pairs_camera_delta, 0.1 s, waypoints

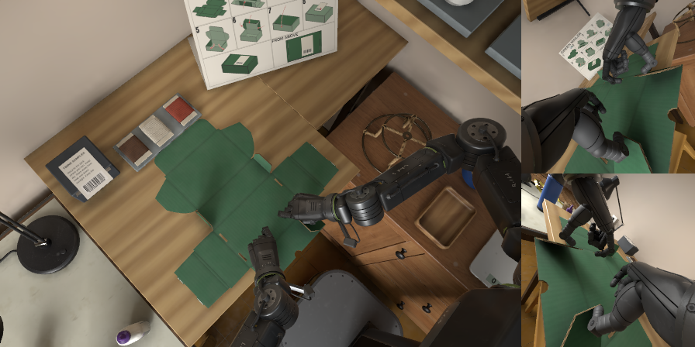R 84 112 917, -27 27 93, -96 -17 -23, 26, tips 19 12 90, 13 65 91, 5 37 62, -9 34 56, -18 33 50. L 13 183 889, -9 11 99, 14 99 -10, 26, tips 20 -13 91, 13 -66 92, 5 -36 63, -8 -34 56, -18 -33 50. Base. Camera 943, 6 -30 -95

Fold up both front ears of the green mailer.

R: position x=-2 y=+9 z=+25 rotation rx=-0.3 ry=+0.0 rz=+0.2 grip=+1 thumb thumb_x=-2 thumb_y=-1 thumb_z=+0 index index_x=+0 index_y=-1 index_z=+0 middle middle_x=+0 middle_y=+0 middle_z=-1 ring ring_x=-1 ring_y=+0 ring_z=+0 little little_x=+0 little_y=+0 little_z=+1 | L: position x=-1 y=+7 z=+25 rotation rx=+0.2 ry=+0.1 rz=+0.5 grip=+2 thumb thumb_x=-3 thumb_y=+2 thumb_z=+0 index index_x=+0 index_y=+0 index_z=+0 middle middle_x=+0 middle_y=+0 middle_z=+0 ring ring_x=+1 ring_y=+0 ring_z=+0 little little_x=+0 little_y=+0 little_z=+0 | base forward=+0 left=+0 turn_left=+0.0
